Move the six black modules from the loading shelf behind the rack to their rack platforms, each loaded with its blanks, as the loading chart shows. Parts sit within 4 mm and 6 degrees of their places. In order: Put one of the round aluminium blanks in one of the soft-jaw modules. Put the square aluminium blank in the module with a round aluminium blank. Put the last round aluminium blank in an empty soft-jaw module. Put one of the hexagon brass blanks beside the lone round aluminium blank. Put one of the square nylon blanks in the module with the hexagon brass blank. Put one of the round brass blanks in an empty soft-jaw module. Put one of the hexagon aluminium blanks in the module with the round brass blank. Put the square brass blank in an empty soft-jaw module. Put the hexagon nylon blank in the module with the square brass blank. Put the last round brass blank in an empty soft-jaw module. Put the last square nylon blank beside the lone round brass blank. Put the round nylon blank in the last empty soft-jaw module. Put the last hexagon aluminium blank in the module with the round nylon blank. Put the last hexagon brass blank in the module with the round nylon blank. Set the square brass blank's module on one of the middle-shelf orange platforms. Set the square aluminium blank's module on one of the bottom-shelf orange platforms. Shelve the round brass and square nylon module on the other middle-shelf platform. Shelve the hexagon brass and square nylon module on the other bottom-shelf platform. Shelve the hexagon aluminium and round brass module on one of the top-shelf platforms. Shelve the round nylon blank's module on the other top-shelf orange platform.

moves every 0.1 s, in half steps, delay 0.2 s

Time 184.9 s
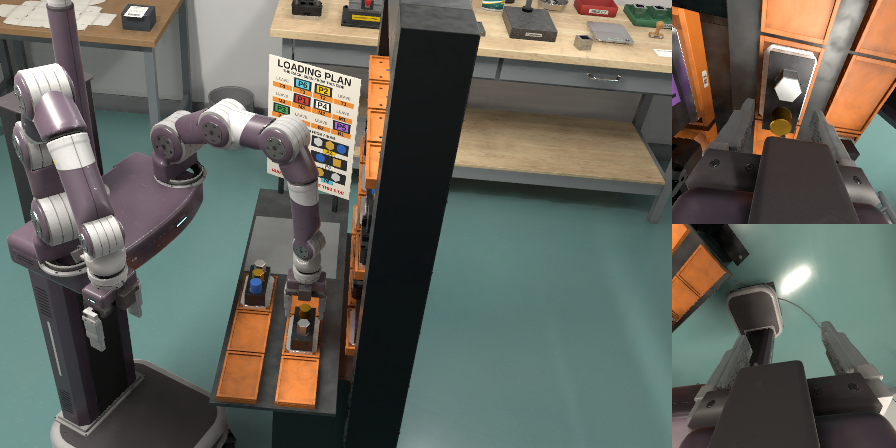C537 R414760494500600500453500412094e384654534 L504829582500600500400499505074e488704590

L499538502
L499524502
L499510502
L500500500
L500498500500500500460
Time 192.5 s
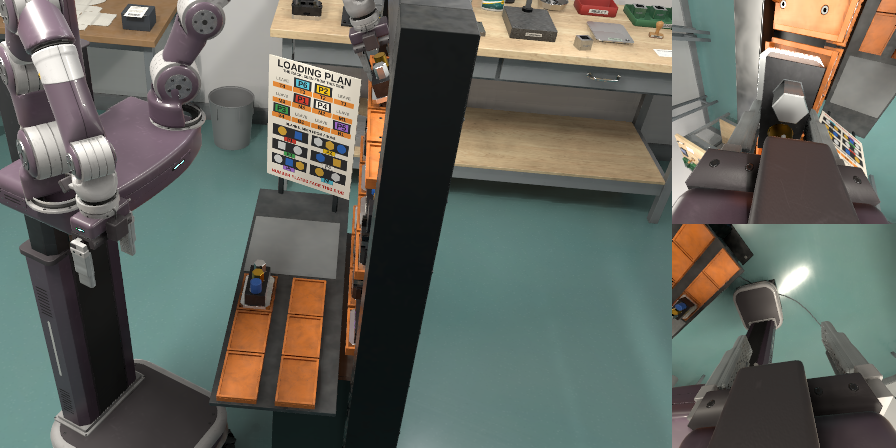C537 R415720494500600500453500412094e384614534 L545695655540591497409541505056e458618637

hold
L494490498
hold
hold
hold
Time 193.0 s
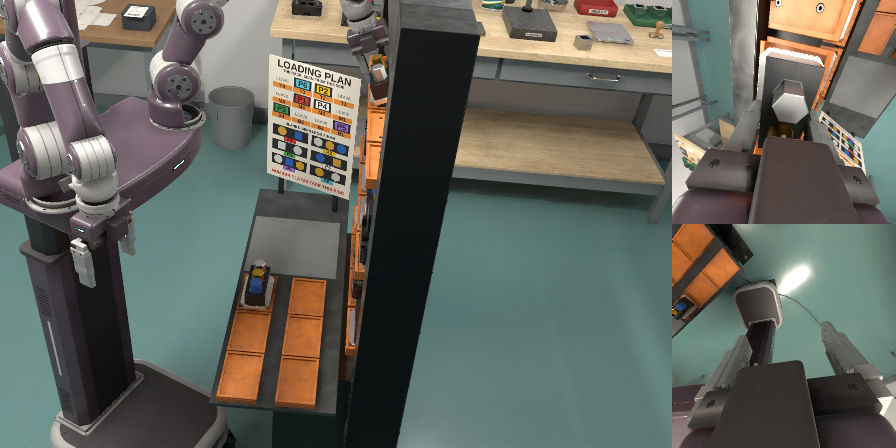C537 R415720494500600500453500412094e384614534 L544695655541591497409541504056e458617637

L491488498
L490486497
hold
hold
hold
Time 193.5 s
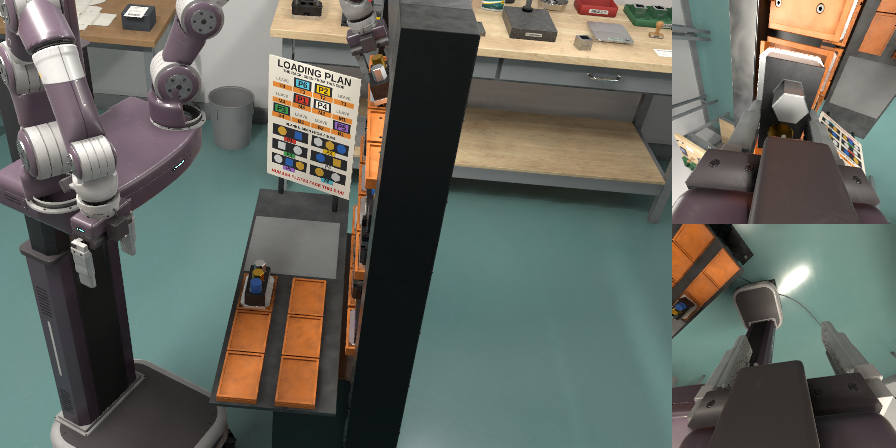C537 R415720494500600500453500412094e384614534 L544695655541591498409541504056e457617637

L491496498500500500505
L492502497
L497508498
L500512497
L505520496
L511532496
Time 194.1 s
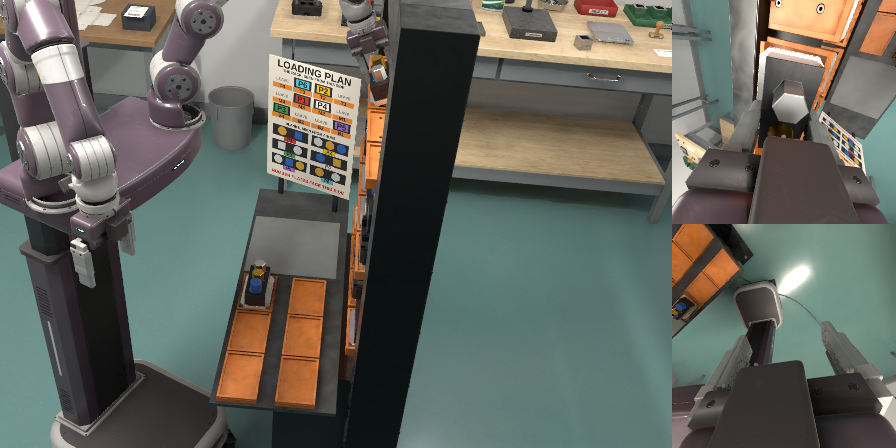C537 R414720494500600500453500412094e384614534 L544696655541591498409541504056e458617637

L511528496
L510526497500502500505
L507520498500502497505
L504512498
L501504498498500499505
